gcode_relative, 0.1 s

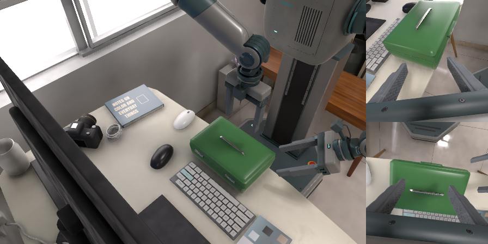R 437 52 171, 1 0 -100, 0 100 0, 97. L 409 211 75, 41 -69 -60, -87 -49 -4, 90. Camera 983 407 875, -43 -51 -75, -73 68 -5

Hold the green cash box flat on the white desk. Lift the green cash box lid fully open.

T1 G91 G1 X-0.2 Y0.8 Z-0.3
T2 G91 G1 X-1.5 Y0.0 Z-1.9 A-0.5 B0.3 C0.9 S90.0
